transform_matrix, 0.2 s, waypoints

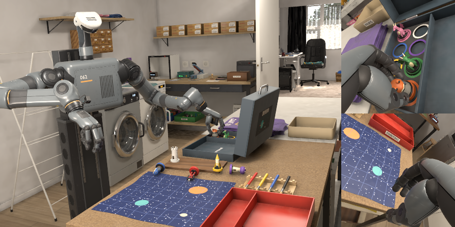R 562 -297 183, 1 -1 -100, 99 16 1, 34, tips 17 21 124, 26 72 125, 6 72 125, -13 40 67. L 380 490 53, 0 1 -100, -51 -86 -1, 25, tips 17 -27 123, 25 -67 124, 6 -68 124, -13 -42 57. Base. Camera 1761 -885 546, -77 61 -19, 63 78 -5
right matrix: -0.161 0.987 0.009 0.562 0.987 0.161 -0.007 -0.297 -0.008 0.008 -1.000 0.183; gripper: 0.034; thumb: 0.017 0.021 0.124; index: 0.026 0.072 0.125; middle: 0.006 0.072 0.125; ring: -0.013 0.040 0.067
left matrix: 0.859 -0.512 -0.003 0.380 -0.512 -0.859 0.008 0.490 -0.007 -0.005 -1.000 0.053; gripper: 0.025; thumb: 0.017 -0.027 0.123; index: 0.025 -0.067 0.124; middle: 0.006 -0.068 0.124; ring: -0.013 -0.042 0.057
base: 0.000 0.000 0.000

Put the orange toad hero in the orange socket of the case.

right matrix: -0.162 0.987 0.009 0.563 0.987 0.162 -0.007 -0.297 -0.009 0.008 -1.000 0.183; index: 0.025 0.072 0.125
left matrix: 0.859 -0.512 -0.004 0.380 -0.512 -0.859 0.008 0.493 -0.007 -0.005 -1.000 0.049; gripper: 0.010; thumb: 0.018 -0.036 0.121; index: 0.025 -0.063 0.123; middle: 0.006 -0.064 0.123
